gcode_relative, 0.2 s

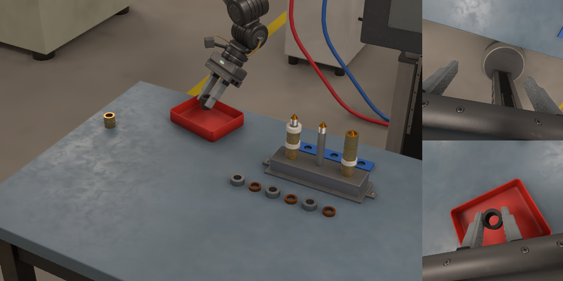R 445 -481 922, 56 -33 -76, -51 -86 0, 29. L 346 215 1117, 0 0 -100, 0 -100 0, 110. Base. Camera 1846 272 1851, -74 -39 -55, -46 89 -1

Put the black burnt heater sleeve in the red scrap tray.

T1 G91 G1 X0.1 Y-0.3 Z-2.2 A0.0 B0.0 C0.0 S21.0
